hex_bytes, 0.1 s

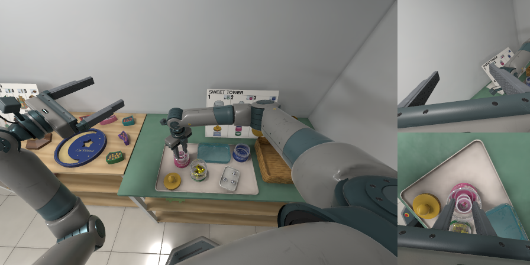R -93 696 454, 0 100 0, 67 1 74, 43. L -299 285 414, 54 7 84, 81 24 -54, 128. Camera 1581, 0 76 66, 100 0 0

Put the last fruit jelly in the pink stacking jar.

80080080080080080096B800800800800800800000
